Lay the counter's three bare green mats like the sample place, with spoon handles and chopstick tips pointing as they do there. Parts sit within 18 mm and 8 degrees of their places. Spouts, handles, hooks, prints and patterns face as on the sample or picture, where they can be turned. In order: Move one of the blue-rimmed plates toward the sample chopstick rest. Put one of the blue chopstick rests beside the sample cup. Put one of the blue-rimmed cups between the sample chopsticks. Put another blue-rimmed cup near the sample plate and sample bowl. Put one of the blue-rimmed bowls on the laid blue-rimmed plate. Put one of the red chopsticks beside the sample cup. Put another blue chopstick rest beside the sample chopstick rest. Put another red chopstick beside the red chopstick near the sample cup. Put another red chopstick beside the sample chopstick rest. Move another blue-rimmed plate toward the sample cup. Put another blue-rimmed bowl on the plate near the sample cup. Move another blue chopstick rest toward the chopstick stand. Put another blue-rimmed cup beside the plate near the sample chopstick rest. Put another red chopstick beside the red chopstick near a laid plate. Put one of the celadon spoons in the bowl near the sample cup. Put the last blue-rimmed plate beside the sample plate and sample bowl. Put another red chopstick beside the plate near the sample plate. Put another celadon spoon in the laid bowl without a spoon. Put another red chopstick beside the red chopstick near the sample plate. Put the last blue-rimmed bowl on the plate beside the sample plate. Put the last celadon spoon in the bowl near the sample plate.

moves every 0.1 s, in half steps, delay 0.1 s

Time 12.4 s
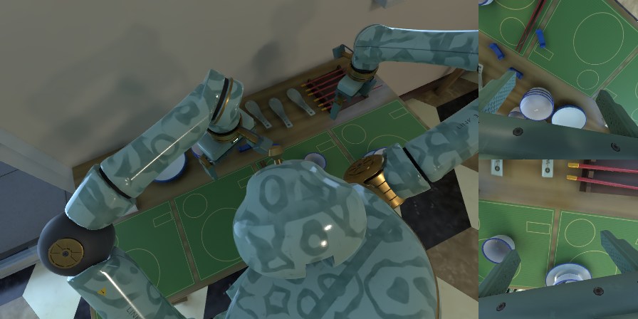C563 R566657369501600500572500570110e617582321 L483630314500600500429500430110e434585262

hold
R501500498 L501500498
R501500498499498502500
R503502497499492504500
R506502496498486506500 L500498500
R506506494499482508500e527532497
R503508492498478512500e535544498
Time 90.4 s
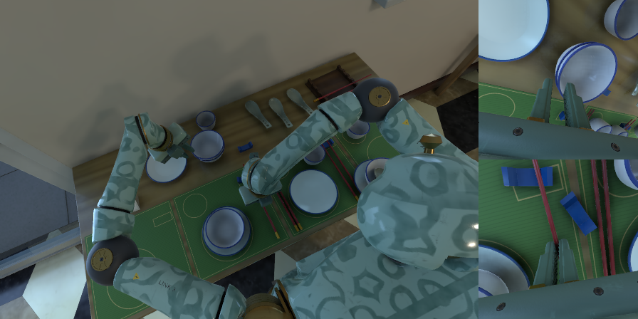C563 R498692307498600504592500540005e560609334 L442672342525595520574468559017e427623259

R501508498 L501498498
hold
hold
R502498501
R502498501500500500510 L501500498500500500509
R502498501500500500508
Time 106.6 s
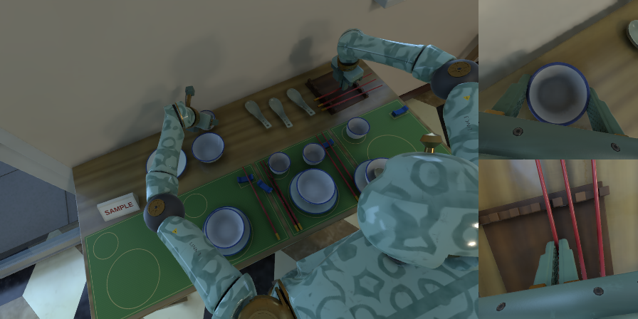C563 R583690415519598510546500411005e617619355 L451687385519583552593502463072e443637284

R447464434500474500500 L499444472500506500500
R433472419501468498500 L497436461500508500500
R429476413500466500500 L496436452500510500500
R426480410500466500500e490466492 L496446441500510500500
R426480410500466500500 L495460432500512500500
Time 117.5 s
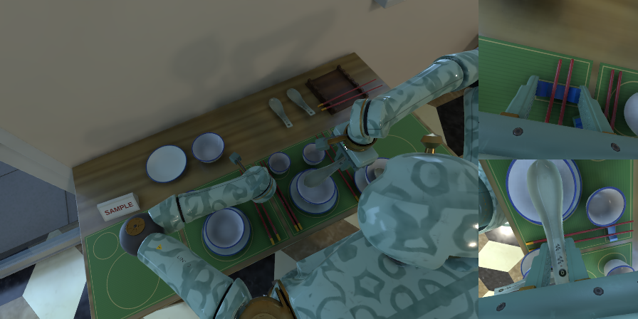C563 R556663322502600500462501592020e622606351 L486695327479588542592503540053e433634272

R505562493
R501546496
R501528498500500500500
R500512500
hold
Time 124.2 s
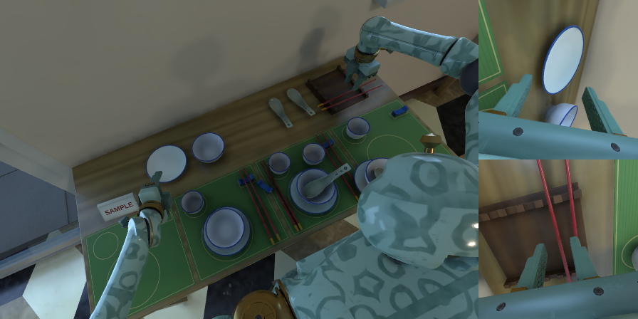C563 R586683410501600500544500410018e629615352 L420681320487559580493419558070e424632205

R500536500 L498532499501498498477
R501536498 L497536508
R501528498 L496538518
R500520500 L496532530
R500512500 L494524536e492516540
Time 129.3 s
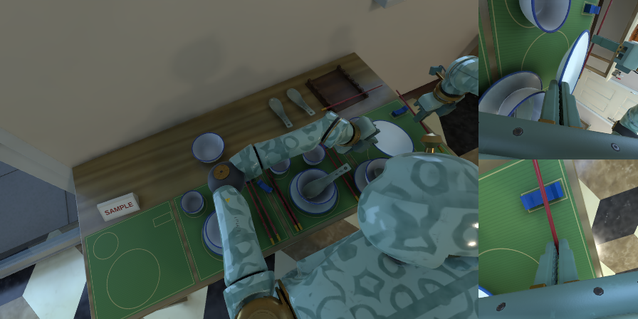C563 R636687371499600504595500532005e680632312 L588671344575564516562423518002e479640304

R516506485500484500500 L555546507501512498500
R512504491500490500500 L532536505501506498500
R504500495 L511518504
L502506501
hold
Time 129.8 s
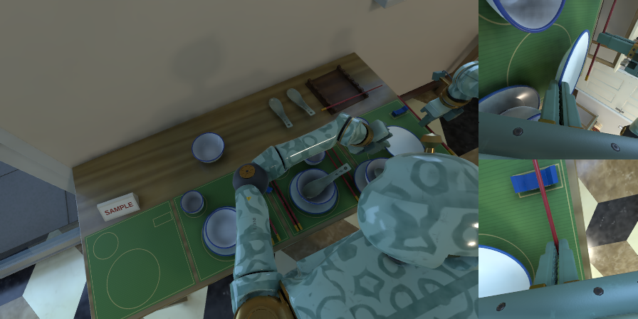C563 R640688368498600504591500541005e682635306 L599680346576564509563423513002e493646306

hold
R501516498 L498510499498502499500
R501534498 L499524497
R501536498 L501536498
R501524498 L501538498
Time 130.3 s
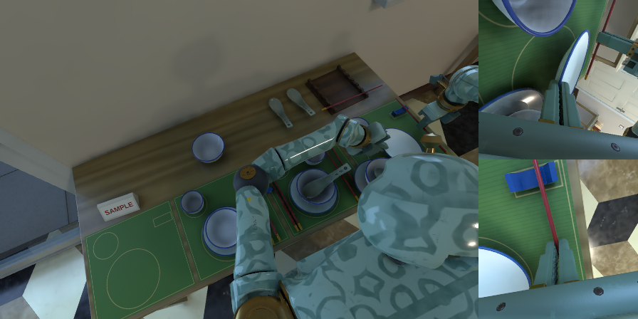C563 R640693368498600504591500541005e682635306 L599684345576564508563423513002e494648305

R501512498 L501530498
L499518497
L498510499
hold
L500504500
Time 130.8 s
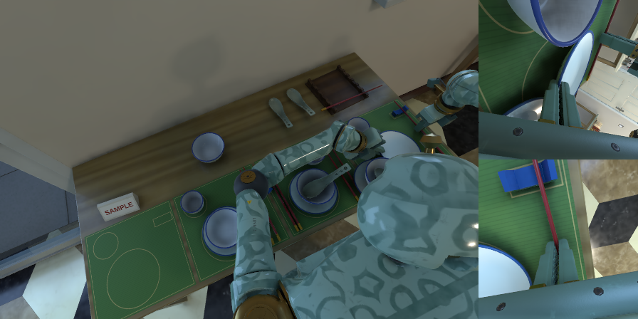C563 R640695368498600504591500541005e682635306 L599689345578562508561422512002e493653304

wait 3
R500500500
hold
R500500500
hold
hold
R500500500500500500510 L501504498499500504515
R500500500500500500508
L502502501
hold
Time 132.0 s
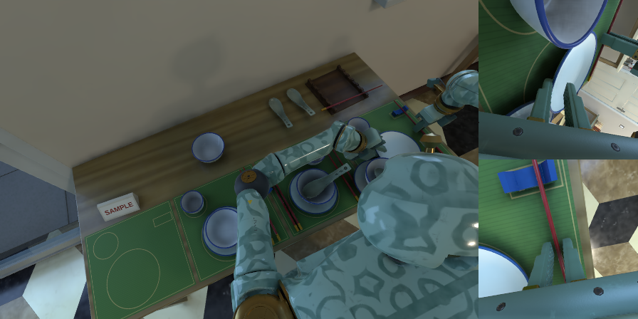C563 R640695368498600504591500541015e682635306 L599690345577563508562423513018e494653304

R501496498 L498498499
R500490500 L494500498
R500478500 L489500496
R497466501500502500500 L482500496
R490460505500508500500 L476498496
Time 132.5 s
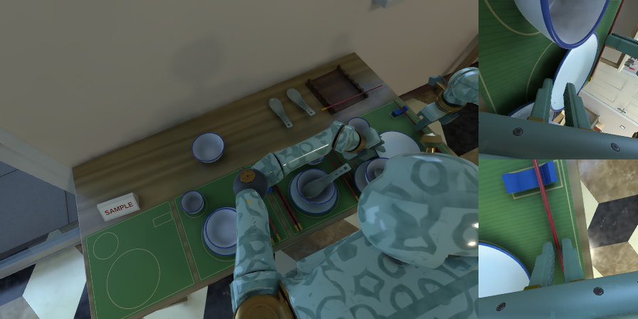C563 R640692368498600504591500541013e682635306 L598690345577564508563423513017e493652304

R479460512498518499500 L474494497
R469468521498528499500 L470486500501500503500
R463480527498536499500 L469478504501498504500
R459486530499538502500 L462472512503496510500
R458488529499538502500 L452472521505494517500
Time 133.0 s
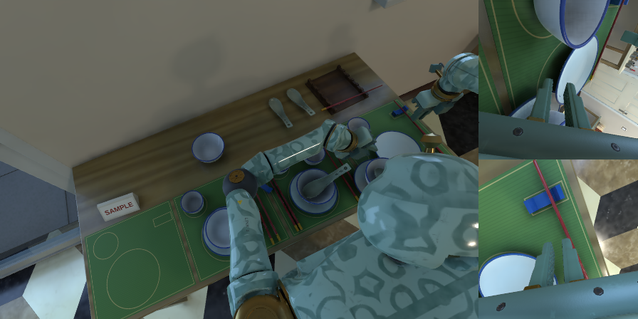C563 R633685373500600504598500519013e679631313 L590687345575565509564424513017e486650304

R456488529500540500500e475476546 L442476530505492523500
R455490531500540500500e470472547 L436482537505492527500
R457492531500540500500e467472545 L432486541506490530500
R458494529499540502500 L430492541506490530500
R458492529499538502500 L432496541506488530500
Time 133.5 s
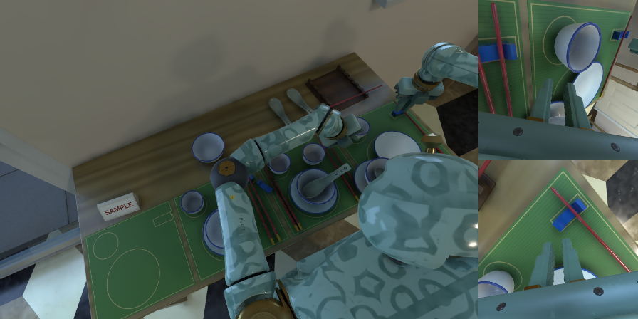C563 R621683381501600503599500483013e671625325 L574682354558580518578440516017e481636305

R458492529499540502500 L429498543508488531500
R458494529500540500500 L432500541508490531500
R458496529500540500500 L431500543506490530500
R457498531500538500500 L432498541506490530500
R458498529499538502500 L432498541508490531500
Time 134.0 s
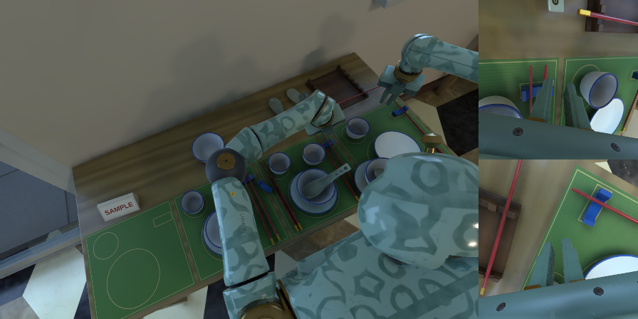C563 R610682389502600502586500449013e661620336 L555681365533591527590461521017e481625305

R458496529499540502500 L432500541508488531500
R459498530499540502500 L432502541506488530500
R457500531500540500500 L430504541506490530500
R458500529500538500500 L432506541508490531500
R458500529500538500500 L437504539506490530500
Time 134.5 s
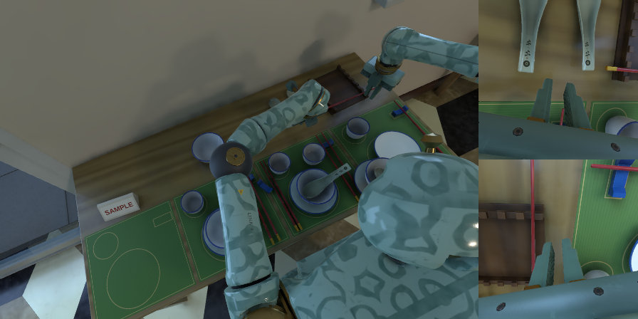C563 R598682397502600501563499422013e649616344 L537682376505594534595485528017e484618305

R460502528499536502500 L441504534505490527500
R467502522500530500500e459488515 L454504528505492521500
R478500515502522501500 L468504518505494515500
R487498508502512501500 L484500509504498508500
hold
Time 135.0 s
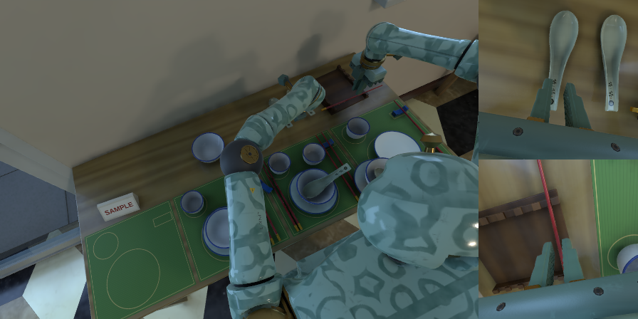C563 R590682403502600500540500408013e637614349 L524683383485591538594502535017e490617306

hold
R500498500 L501500498
hold
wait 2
R501512498500502500506 L499512497500498500523
R499526496500504500500 L497526497
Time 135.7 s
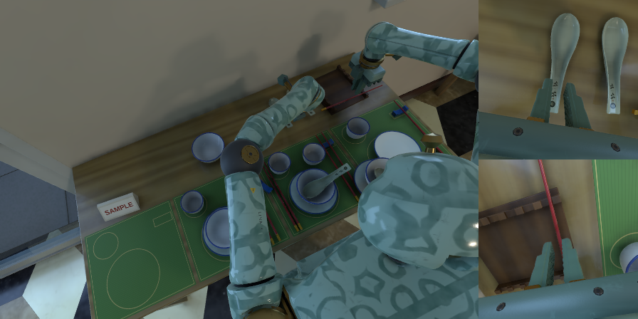C563 R589683404502600500539500408013e636614349 L524683383484591538594502535017e490617306

R499538497 L499538497
R501540498 L499542497
R501532498 L501532498
R501520498 L501520498502500501500
R501508498
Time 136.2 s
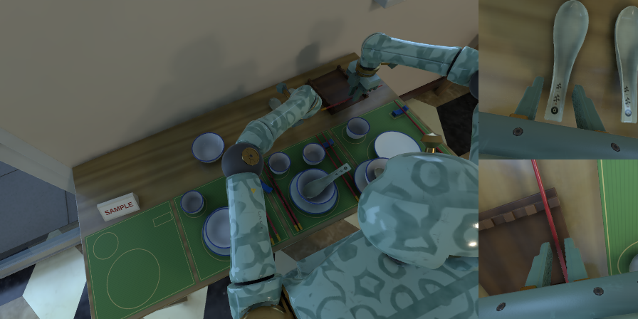C563 R590691403502600500538499407019e636618350 L523692383484591537594502535040e490622307

hold
R500498500
hold
R500498500500500500481 L501500498500500500460
R501498498
hold
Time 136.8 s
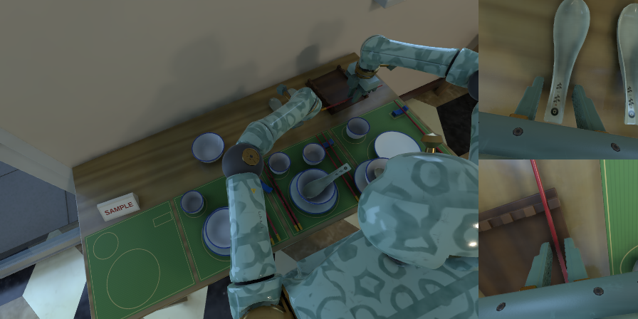C563 R590693403502600500538500407017e636619350 L523693383483591538593502536029e490623307

L500498500
hold
R501494498 L501492498
R501486498 L499486496500498500500
R501472496502498501500 L490474486498494499500
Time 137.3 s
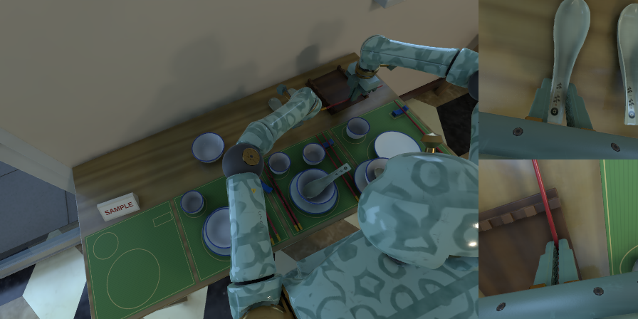C563 R590692403502600500538499407005e636619350 L523692383484591538593502535020e490622307

R501460492502492501500 L478464473499486497500
R504458482500482500500 L464456453498476493500
R507462475500472500500 L453452436495468490500
R511470470500466500500 L445452427493464489500
R511474468501462498500 L442452424493464489500
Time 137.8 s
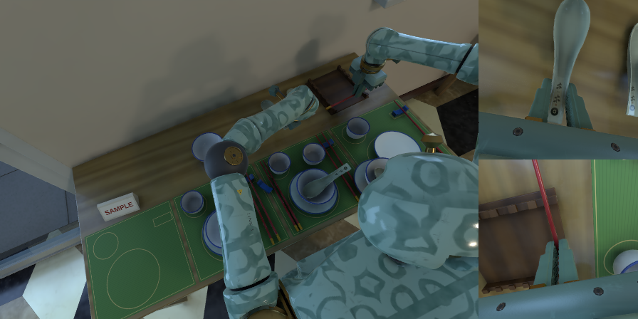C563 R590684400501600501549500413005e640615348 L517684374482592534587498550020e480613303

R512478466501460498500 L441452421495462490500
R510480465500462500500 L443454422493462491500
R512486466500462500500 L443454422493462491500
R511492468500462500500 L442456424493462489500
R511494468501462498500 L440464423493460489500
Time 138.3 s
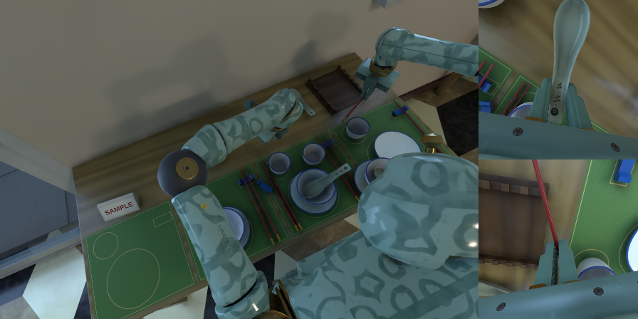C563 R593679392501600502576501434005e648615344 L503672354482595524565493575020e462602292

R510496465501462498500 L443472422493460489500e442478443
R512496466500460500500e525502483 L443478422495460490500
R512498466500460500500 L443482422495462490500
R510496465502462501500 L440484423493462489500
R512500466503462499500 L442488424493462489500
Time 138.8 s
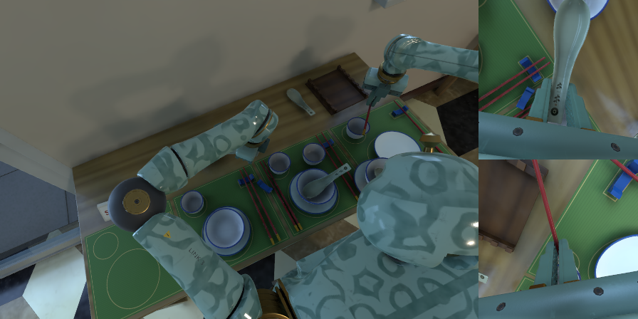C563 R597678384500600503594501465005e655616339 L488665335485598515535491593020e446597276

R511500468501462498500 L442486424493462489500
R511498468501462498500 L443486422493462491500
R512498466500462500500 L441486421493460491500
R512498466500462500500 L442488424493460489500
R510498467500462500500 L442488424493462489500
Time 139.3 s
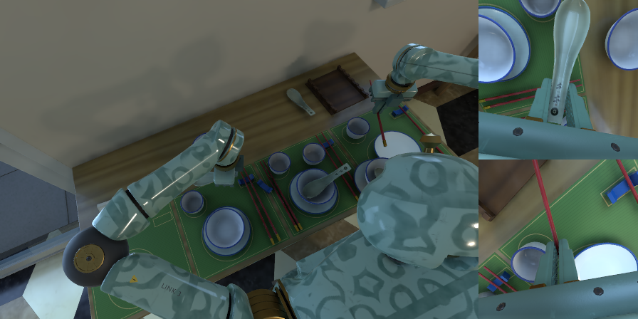C563 R600678375499600504600501499005e662619335 L474661315491599507500493600020e432600256

R510498467501462498500 L443488422495462490500
R511500468501462498500 L446488425495464490500
R511500470501466498500 L450490431494466492500
R508500477500474500500 L461492448494474494500
R505500485500484500500 L474494467495482496500
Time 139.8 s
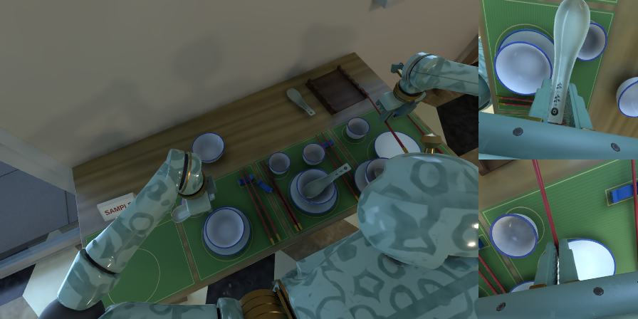C563 R602677367499600504594500533005e667622330 L460658295500600502468498595020e424608232

L486496485
hold
L501500498500500500500
hold
hold
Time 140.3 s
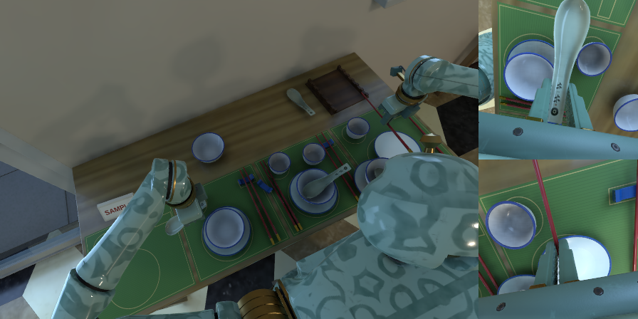C563 R603678365498600504592500539005e668623329 L457658291502600500461501592020e423610227

B497494500
B493483501
B488471501
B484462501
B482457502
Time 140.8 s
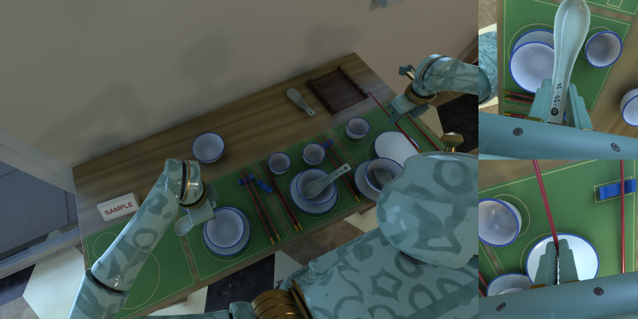C563 R612678366499600504592500540005e675623329 L465658291502600500460501592020e430610226

L501498498 B481456503
B483459502
B485465501
B490476501
R498498499 B495488501
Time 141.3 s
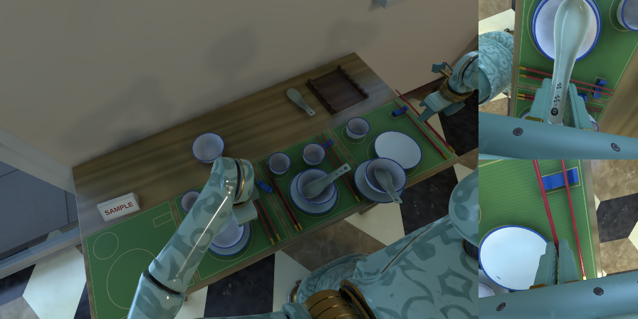C563 R634678366498600504592500540005e697623330 L488658290502600500460501592020e453610226

hold
hold
hold
hold
hold
